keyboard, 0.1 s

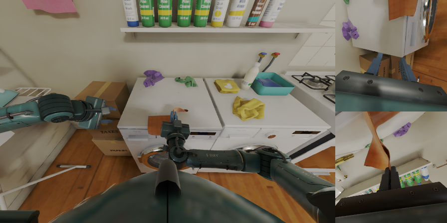R 27 380 362, -2 5 100, -98 -21 -1, 3. L -252 363 341, 19 77 61, -22 64 -74, 44. Base. Head 0 45. Camera 1358, 0 71 71, 100 0 0

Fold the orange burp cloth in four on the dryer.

R> a9 s1 l3 x3
